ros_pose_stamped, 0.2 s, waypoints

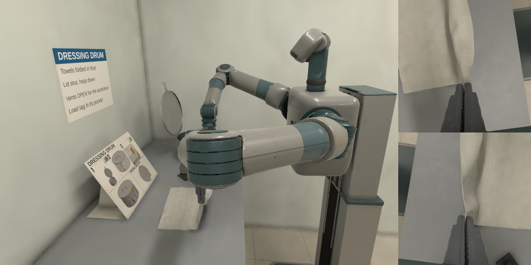R 469 -141 146, 0 21 -98, 100 0 0, 2. L 469 161 145, 1 -21 -98, -100 0 -1, 2. Base. Camera 346 956 667, 14 -94 -31, -99 -14 -4
right_pose: {position: {x: 0.4694, y: -0.1407, z: 0.1458}, orientation: {x: -0.704, y: -0.703, z: -0.075, w: 0.072}}
right_gripper: {position: 0.0019}
left_pose: {position: {x: 0.4692, y: 0.1605, z: 0.1452}, orientation: {x: 0.701, y: -0.705, z: 0.076, w: 0.071}}
left_gripper: {position: 0.0016}
base: {forward: 0.0000, left: 0.0000, turn_left: 0.000}

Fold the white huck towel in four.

right_pose: {position: {x: 0.4601, y: -0.1404, z: 0.1371}, orientation: {x: -0.704, y: -0.703, z: -0.074, w: 0.073}}
right_gripper: {position: 0.0000}
left_pose: {position: {x: 0.4598, y: 0.1609, z: 0.1362}, orientation: {x: 0.701, y: -0.706, z: 0.075, w: 0.072}}
left_gripper: {position: 0.0000}
base: {forward: 0.0001, left: 0.0000, turn_left: 0.000}
